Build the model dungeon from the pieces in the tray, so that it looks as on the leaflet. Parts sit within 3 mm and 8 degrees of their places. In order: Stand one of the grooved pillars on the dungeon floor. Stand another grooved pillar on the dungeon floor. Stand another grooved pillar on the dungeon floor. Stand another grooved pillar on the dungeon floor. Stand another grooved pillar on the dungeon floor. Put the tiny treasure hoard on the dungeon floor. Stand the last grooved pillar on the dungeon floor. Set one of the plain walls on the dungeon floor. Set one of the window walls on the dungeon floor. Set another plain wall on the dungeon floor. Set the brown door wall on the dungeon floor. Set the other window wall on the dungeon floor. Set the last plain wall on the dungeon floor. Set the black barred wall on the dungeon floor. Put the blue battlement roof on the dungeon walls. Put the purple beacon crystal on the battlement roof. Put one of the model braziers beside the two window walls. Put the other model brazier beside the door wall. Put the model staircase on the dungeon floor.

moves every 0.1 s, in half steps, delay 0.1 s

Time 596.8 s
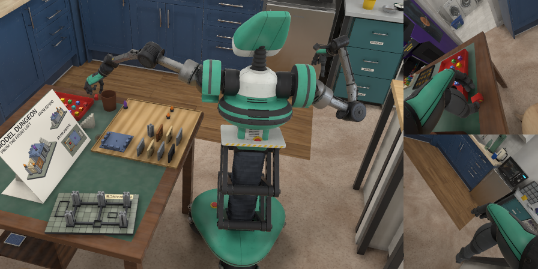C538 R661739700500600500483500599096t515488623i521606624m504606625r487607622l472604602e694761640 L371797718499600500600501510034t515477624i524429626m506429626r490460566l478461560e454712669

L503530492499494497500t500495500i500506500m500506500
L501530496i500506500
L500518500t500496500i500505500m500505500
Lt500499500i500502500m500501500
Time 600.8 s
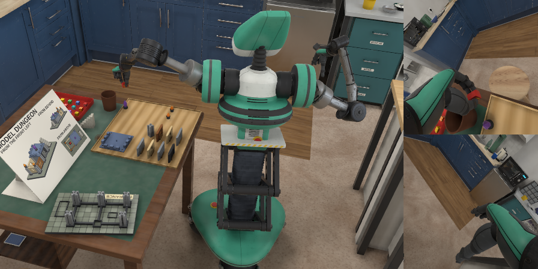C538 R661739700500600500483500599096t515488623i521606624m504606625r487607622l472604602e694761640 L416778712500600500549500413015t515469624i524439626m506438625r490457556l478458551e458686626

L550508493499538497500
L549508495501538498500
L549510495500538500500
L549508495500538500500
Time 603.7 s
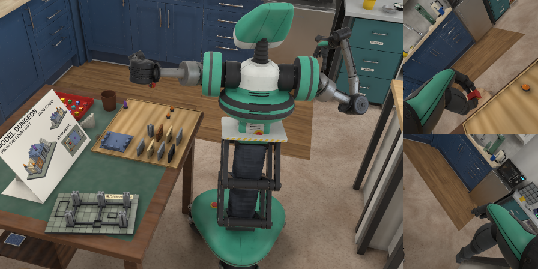C538 R661729700500600500483500599096t515488623i521606624m504606625r487607622l472604602e693750638 L451774709500600500459500409015t515469624i524439626m506438625r490457556l478458551e452699609

B498501504
B495502513
B491504522
B487505530
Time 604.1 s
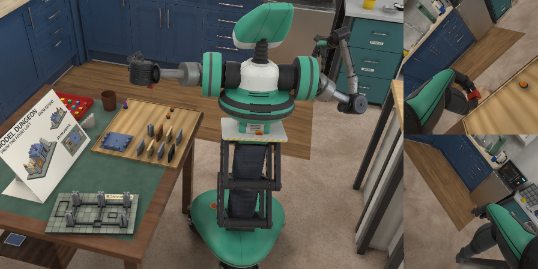C538 R659729702499600500480500598096t515488623i521606624m504606625r487607622l472604602e692750639 L448774705500600500462500408015t515469624i524439626m506438625r490457556l478458551e452699606

B483507538
B480508547
B478509555
B475509561
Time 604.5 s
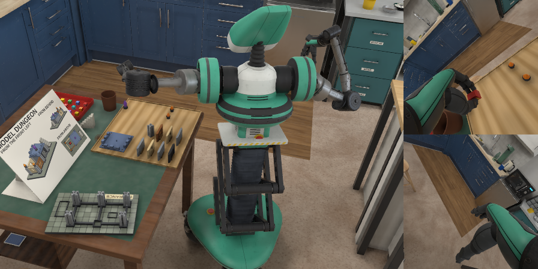C538 R645729703500600500469500595096t515488623i521606624m504606625r487607622l472604602e686750645 L436774681500600500473500404015t515469624i524439626m506438625r490457556l478458551e451699587

B472510567
B469511572
B468512577
B466512580
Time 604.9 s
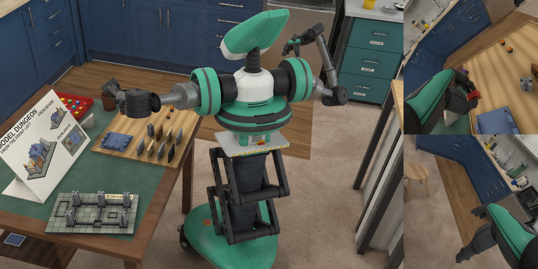C538 R622729704500600500450500587096t515488623i521606624m504606625r487607622l472604602e675750655 L422774640500600500493500400015t515469624i524439626m506438625r490457556l478458551e455699552

B465513583
B464513584
B464513585
B464512584
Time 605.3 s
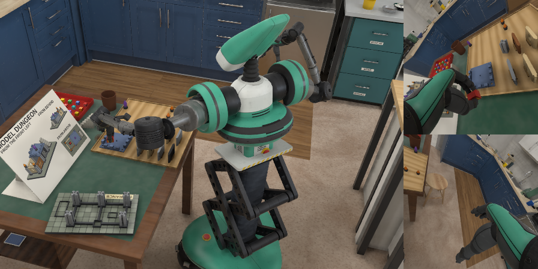C538 R595729698500600500431500572096t515488623i521606624m504606625r487607622l472604602e658750663 L416774587500600500517500402015t515469624i524439626m506438625r490457556l478458551e470699511

B465512583
B466512581
B468512578
B469512574
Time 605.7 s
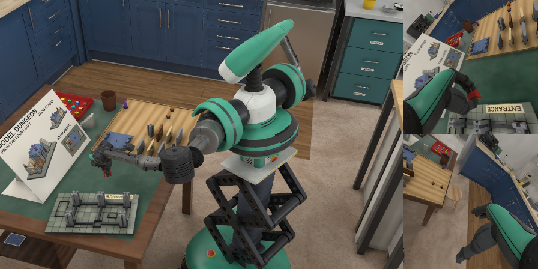C538 R571729686500600500415500553096t515488623i521606624m504606625r487607622l472604602e640750668 L423774535500600500540500409015t515469624i524439626m506438625r490457556l478458551e494699473

B471511569
B473510563
B476509556
B480508549
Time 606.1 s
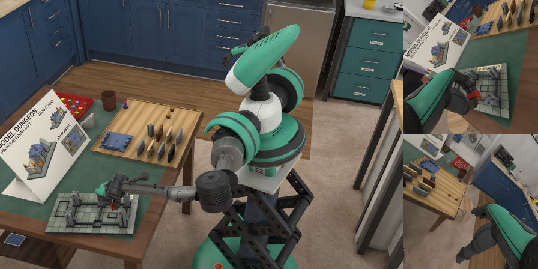C538 R554729671500600500407500536096t515488623i521606624m504606625r487607622l472604602e624750668 L439774495500600500558500418015t515469624i524439626m506438625r490457556l478458551e521699448

B483507542
B486506534
B490504525
B494502515
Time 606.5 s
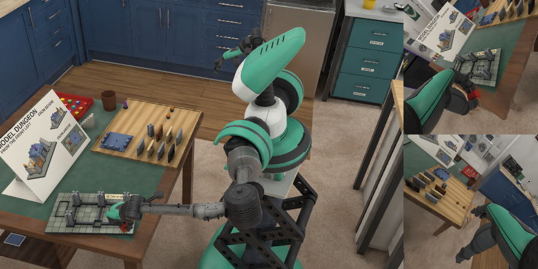C538 R545729662500600500403500525096t515488623i521606624m504606625r487607622l472604602e615750666 L451774474500600500567500425015t515469624i524439626m506438625r490457556l478458551e540699435

B497501507
hold
hold
hold
